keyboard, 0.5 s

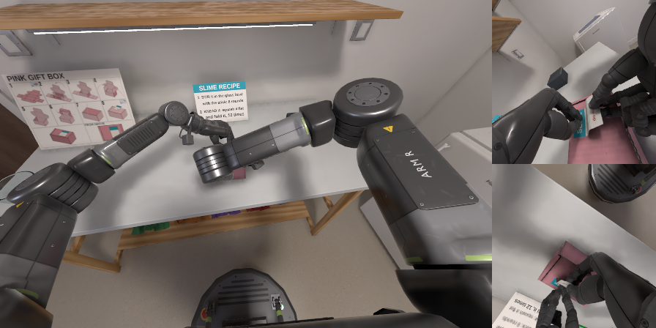R -62 429 389, -4 27 96, 1 96 -27, 0, tips 15 40 124, 24 51 125, 6 52 125, -10 43 56, -22 42 51. L -70 444 452, 20 98 7, -92 21 -32, 0, tips 15 -42 123, 24 -50 126, 6 -50 125, -10 -41 60, -21 -40 54. Base. Head -4 45. Camera 1334, 0 77 64, 100 -1 0

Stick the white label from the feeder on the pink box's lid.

R> thumb -1 -1 0 middle -1 -1 -1 L> f5 thumb 2 -13 -5 index -1 5 -2 middle 0 6 -4 ring -1 -1 -3 little -1 -1 -2
